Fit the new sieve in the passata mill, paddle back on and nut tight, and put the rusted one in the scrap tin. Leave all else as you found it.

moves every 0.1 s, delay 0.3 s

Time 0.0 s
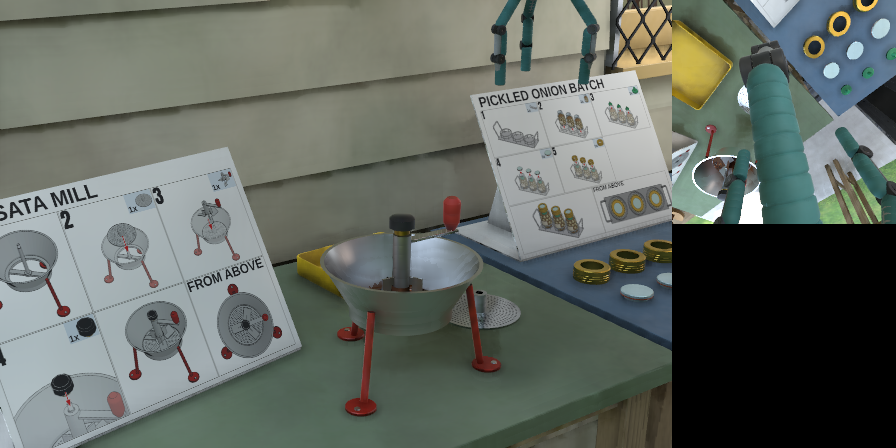C520 R577574612500600500584500554128e622472586

hold
B500504500
B500515500
B500529500
B499543500
B499553500
B500559500
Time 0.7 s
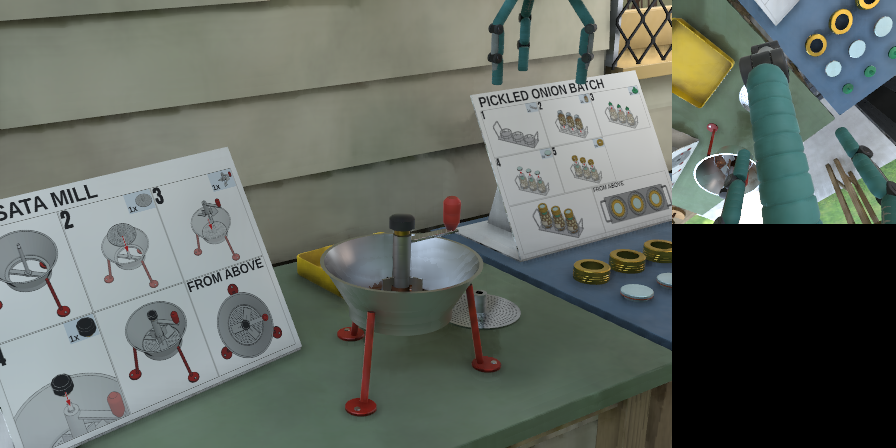C520 R575573610500600500584500554128e620472585

B500560500
B499559500
B499553500
B500545500
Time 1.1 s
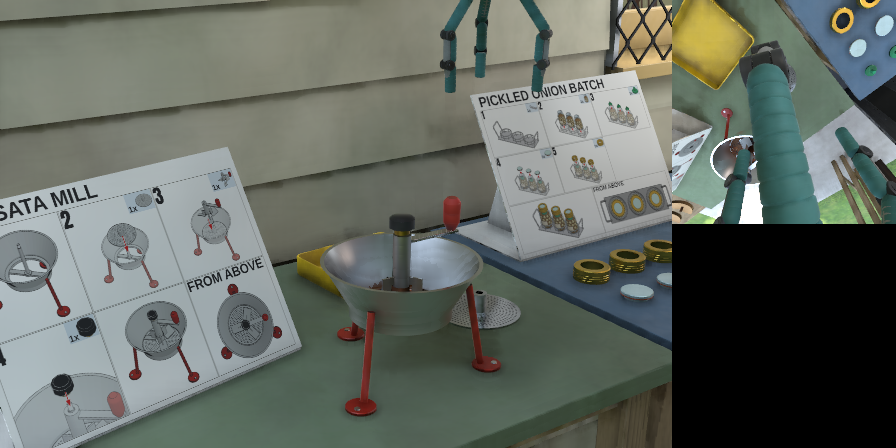C520 R554574597500600500584500555128e603472574

B500532500
B500518500
hold
hold
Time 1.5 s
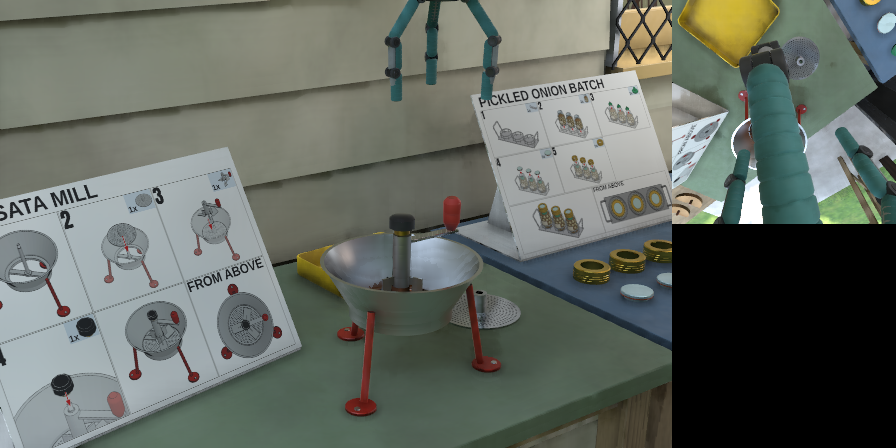C520 R536574584500600501584499555128e583472561

hold
hold
hold
hold
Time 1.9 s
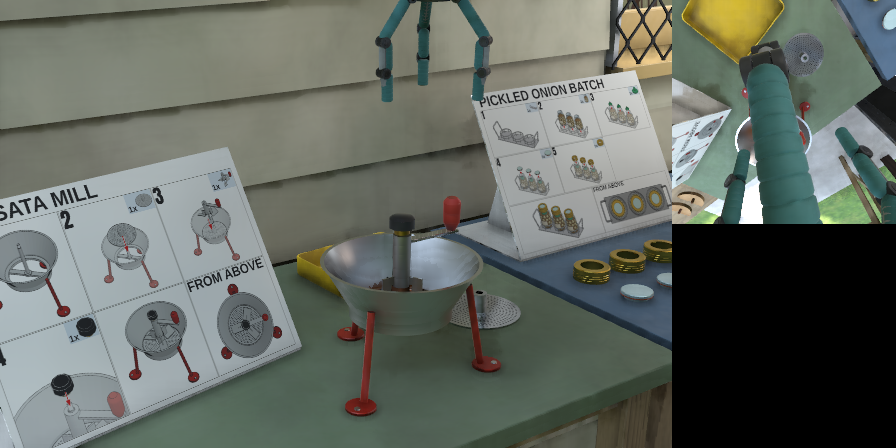C520 R535574584500600500584500554128e580472558

hold
hold
hold
hold
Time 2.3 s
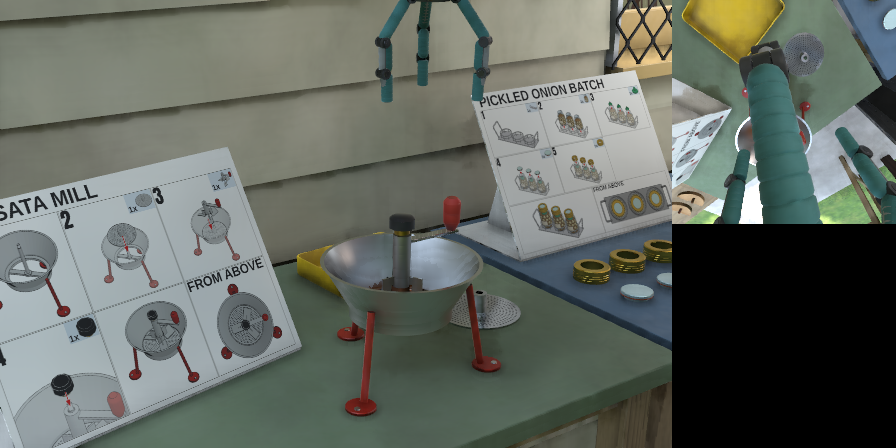C520 R534574584500600500584500554128e580472558

Re502503499
R500499500
Re503507498
Re504509498
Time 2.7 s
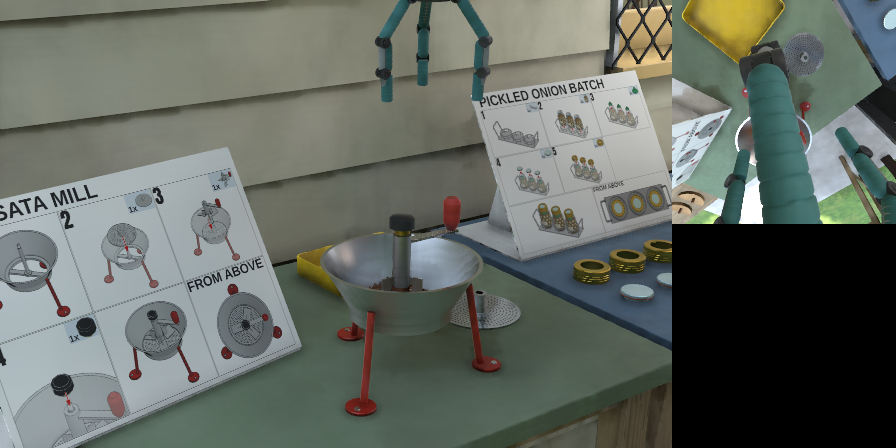C520 R534574584500600500584500554128e579472558

Re504511498
Re504511498
Re504512498
Re505514498
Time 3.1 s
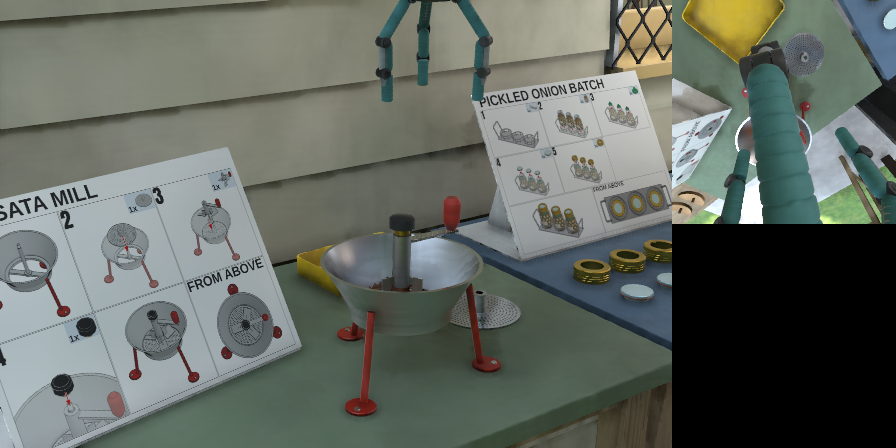C520 R534574584500600500584500554128e581475558

Re505516498
Re505517499
Re504518499
Re503518499
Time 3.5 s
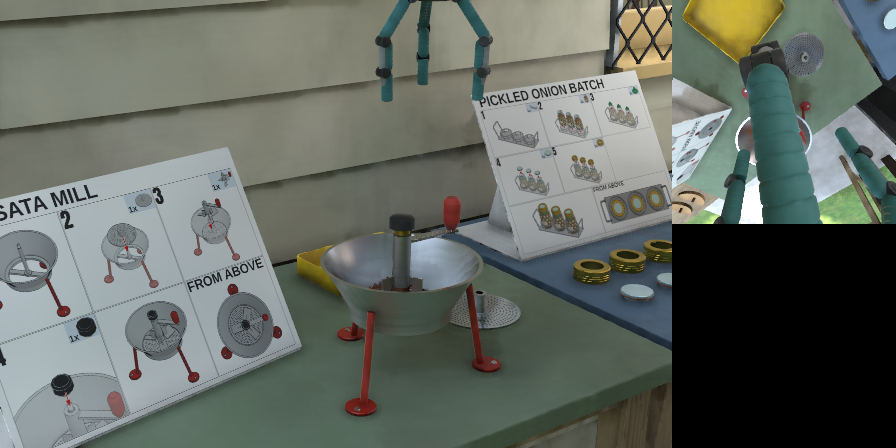C520 R534574584500600501584500554128e583482556

Re503518499
Re502519499
Re502520500
R500500500e502520501
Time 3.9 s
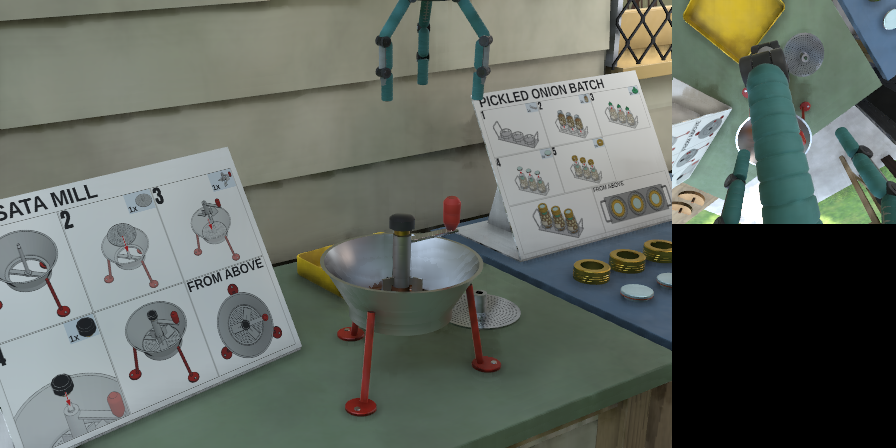C520 R534574584500600501584500554128e585488556

Re501520501
Re500521501
Re499522501
Re498522501
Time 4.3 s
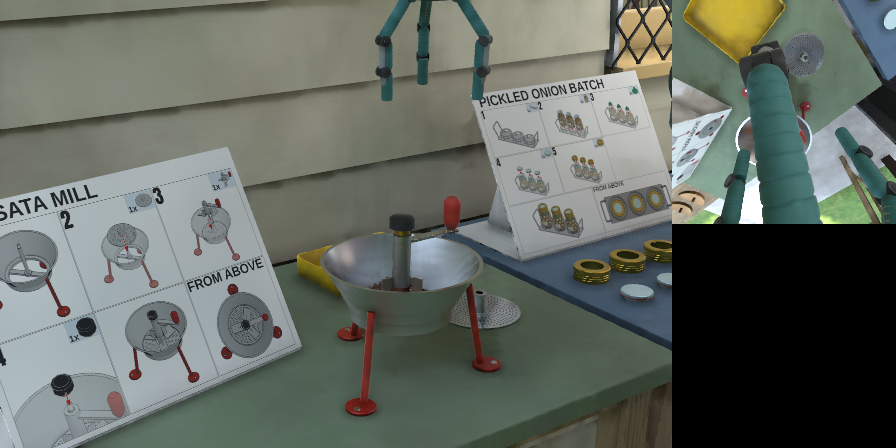C520 R534573584500600501584500554128e586496556

R500501500e498522502
Re497523503
Re496524504
Re496521504
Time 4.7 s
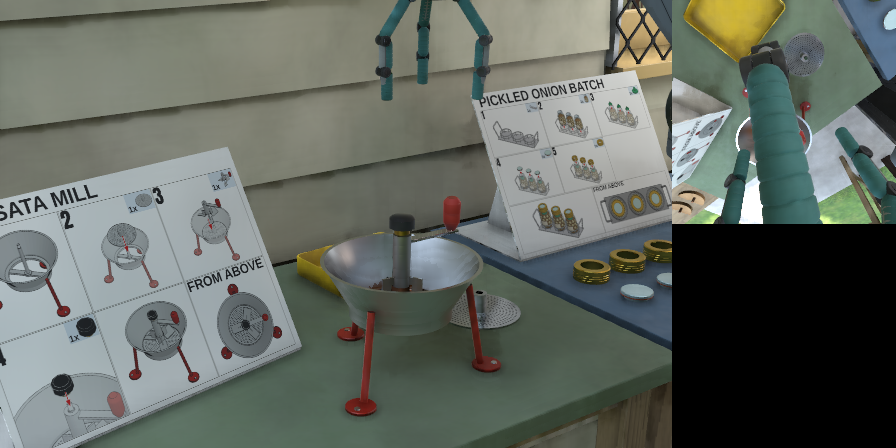C520 R534573584500600501584500554128e586505556

Re496517503
R500501500e497513502
Re497510502
hold
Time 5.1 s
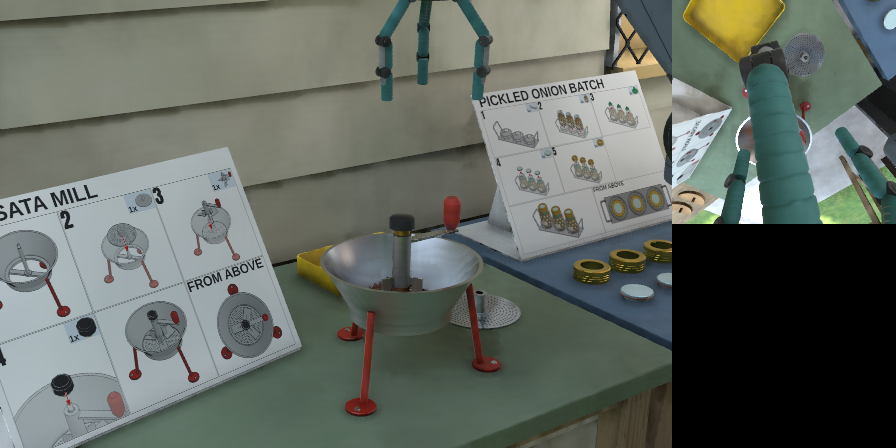C520 R534573584500600501584500554128e585514557

R500501500e498505501
Re499504501
hold
hold
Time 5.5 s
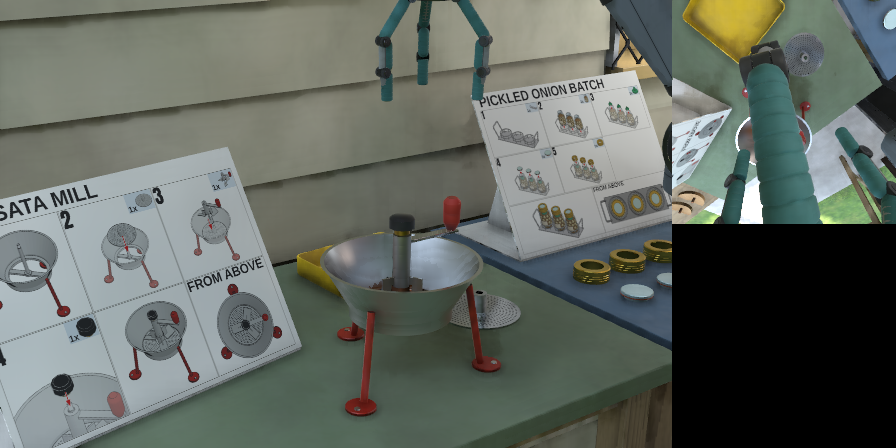C520 R534574584500600500584500554128e584519558

R499503494500507500460
R498506488500516500460
R496508481500526500460
R496510477500533500500
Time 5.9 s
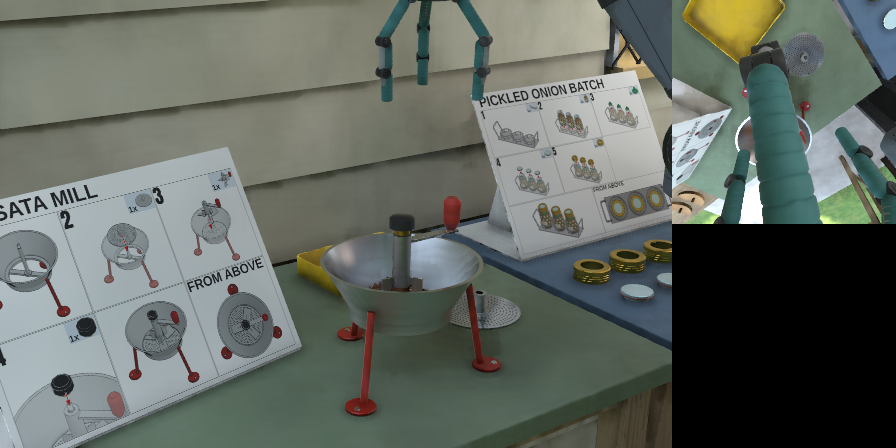C520 R534574583500600500586500551128e584519558

R496511473500536500500
R495511472500538500500
R495511472500539500460
R495512472500539500460
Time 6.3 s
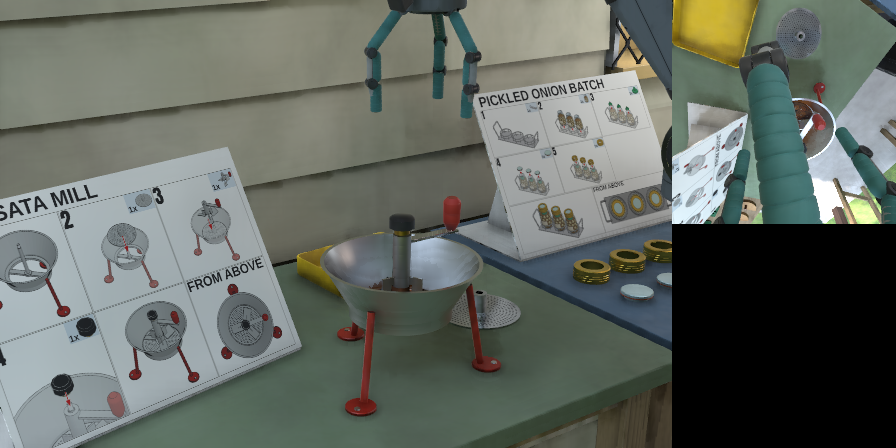C520 R533578575500600500599500515127e584517552

R495512472500539500460
R496512472500539500460
R496512473500539500460
R495511472500539500500
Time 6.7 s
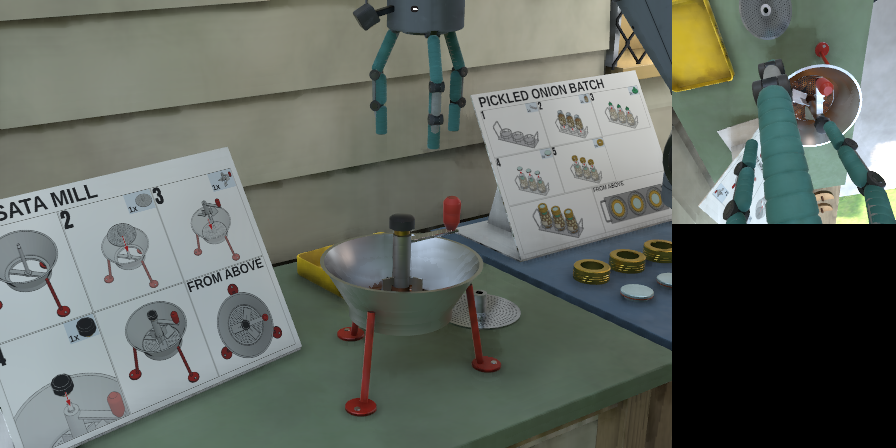C520 R530583561500600500587500451092e584515540

R495511472500539500500
R495512472500539500500
R496511474500536500500
R497509477500532500500
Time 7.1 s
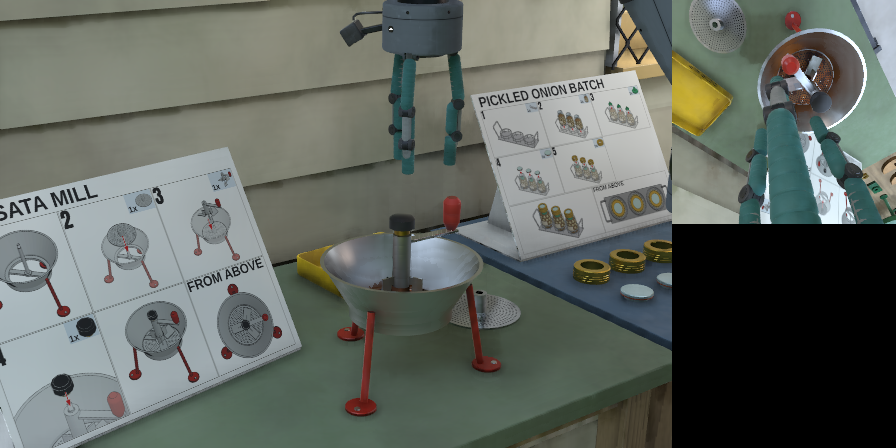C520 R528589549500600500546500411056e584515532

R497507484500524500500
R498505489500516500500
R499503495500508500500
hold
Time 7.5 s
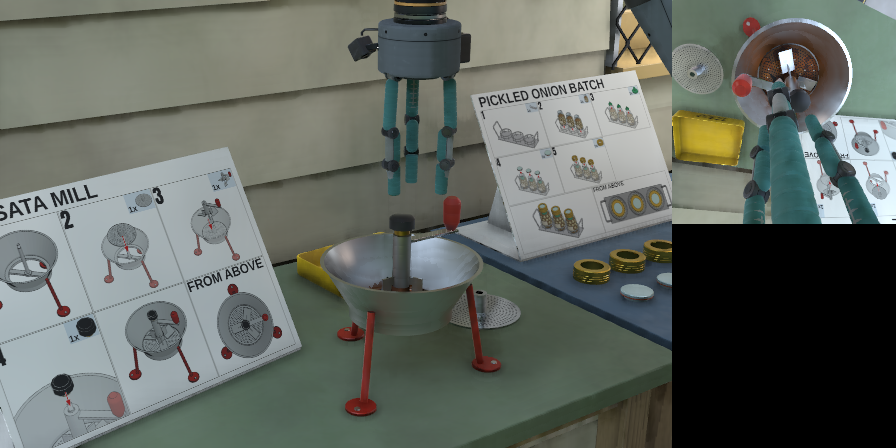C520 R527592540500600500505500400052e584515526

R500500500
hold
R499501499
R495507498
R490514497
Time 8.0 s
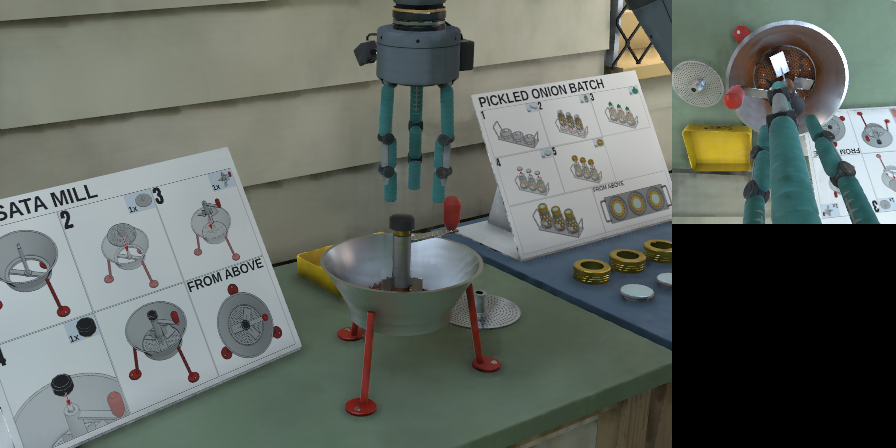C520 R526593539500600500494500400052e583515524

R490518497
R493518498500500500500
R497517500
R499514500
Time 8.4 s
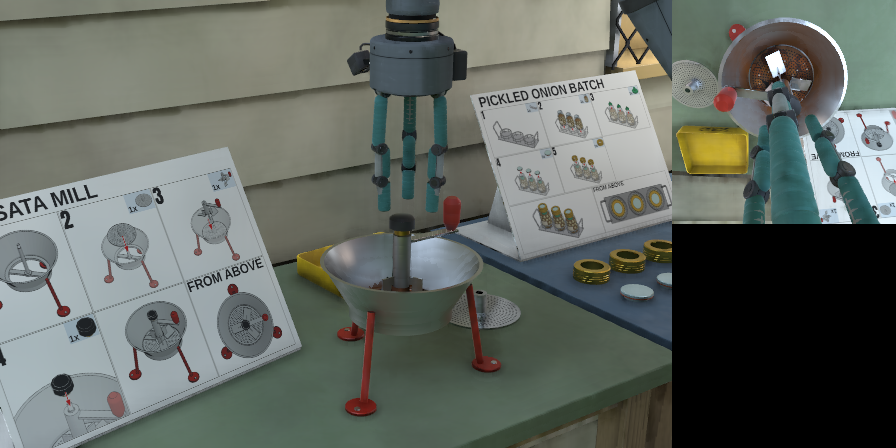C520 R524597538500600500494500400052e581516524

R500508500
hold
hold
R500500500500500500472
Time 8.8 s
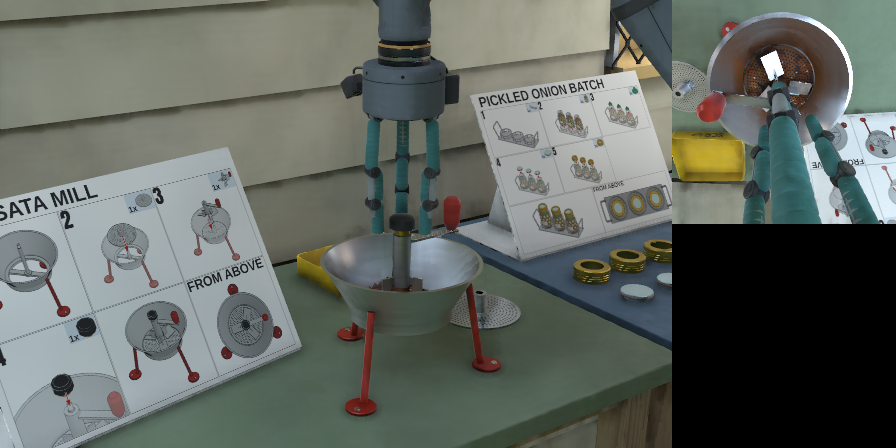C520 R522604537500600500494500400052e578518523

hold
hold
hold
hold
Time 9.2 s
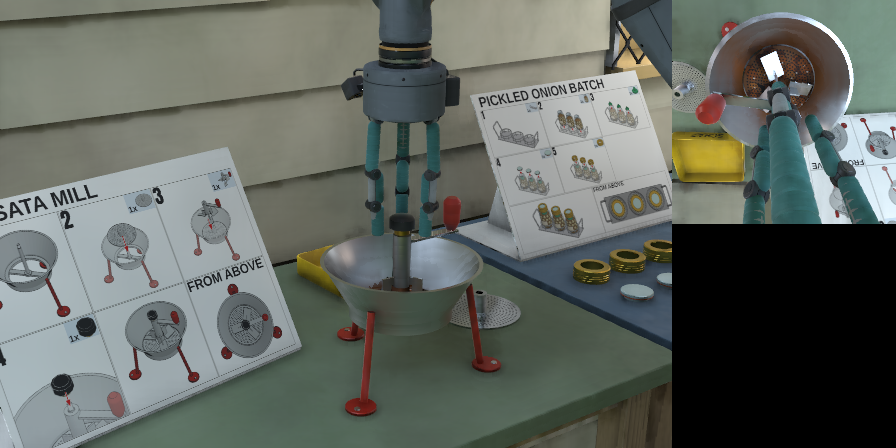C520 R523604537500600500494500400051e578518523

hold
hold
hold
R500500500500500500490
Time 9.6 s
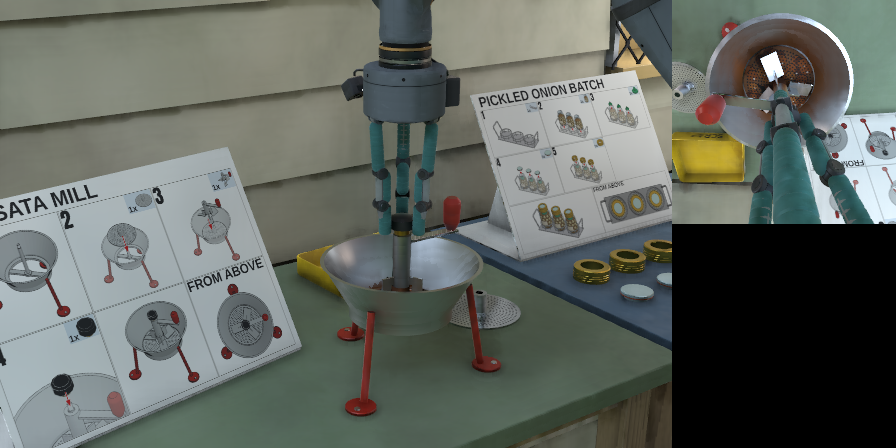C520 R523604537500600500494500400033e578518523

hold
hold
hold
hold
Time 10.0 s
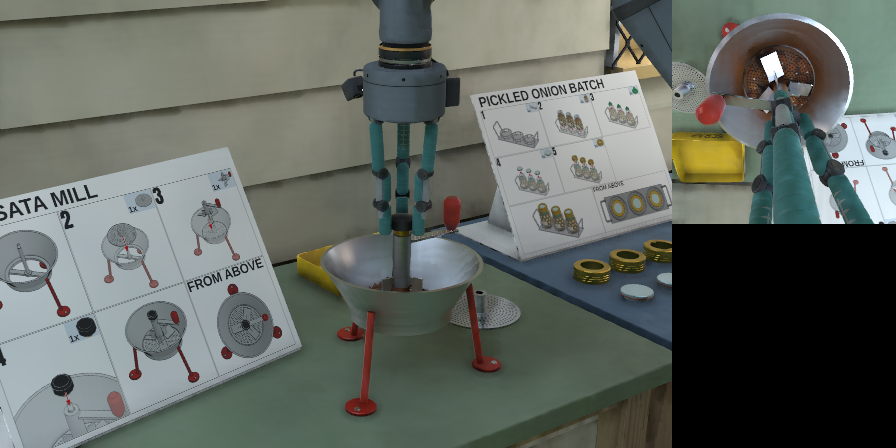C520 R523604537500600500494500400032e578518523

R500500500500477500500
R500500500500453501500
R500500501500443501500
R500500501500441501500e500499503
R499500501500442501500
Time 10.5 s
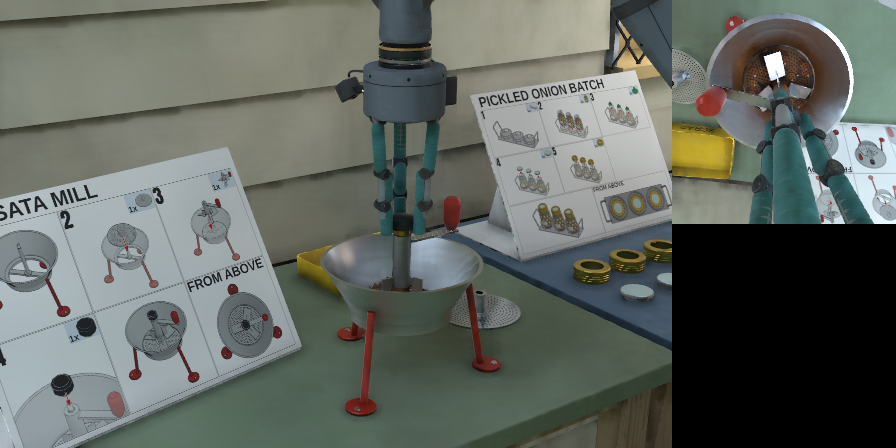C520 R523604537500600500516500401032e578518524

R499500500500443501500
R499500501500443501500
R499500501500443501500
R499500501499443501500
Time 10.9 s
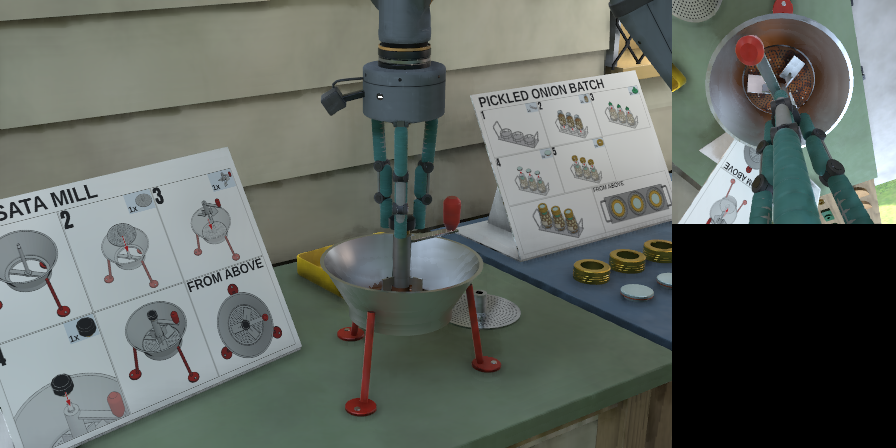C520 R523604537501600500590499457032e578517526

R499500501499442501500
R499500501499442501500
R499500501499442501500
R499500501499443501500
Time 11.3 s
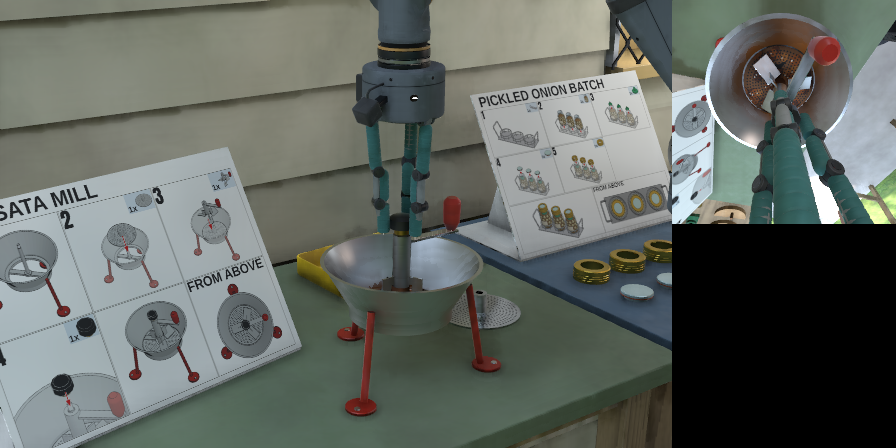C520 R523604537501600500596499529032e579517528

R499500501499443501500
R499500500499443501500
R499500500499443501500
R499500500499443500500
